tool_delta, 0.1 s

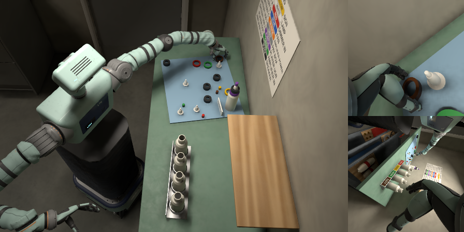R -305 1058 241, 76 53 -37, 44 0 90, 81, tips 13 -10 103, 18 89 104, 3 90 105. L 295 1280 1298, 0 100 0, -95 0 -32, 66, tips 12 0 104, 20 -79 105, 5 -79 106. Base. Camera 1306, 0 83 55, 100 0 0

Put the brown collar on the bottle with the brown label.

R500500500500500500500t500500500i500500500m500500500 L500500505t500500500i500500500m500499500 B500500500
